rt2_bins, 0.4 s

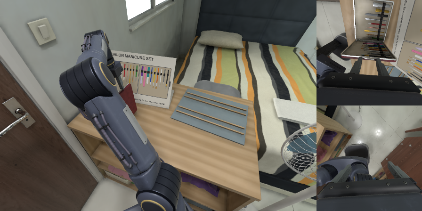R 239 -259 322, 0 0 -100, 0 -100 0, 110. L 41 655 225, 15 -16 -98, 73 68 0, 42. Base. Head 67 44. Camera 1 77 660, 28 66 -70, 92 -39 0

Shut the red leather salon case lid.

0 128 128 128 128 128 128 0 125 131 128 170 166 132 157 128 128 128 128 128
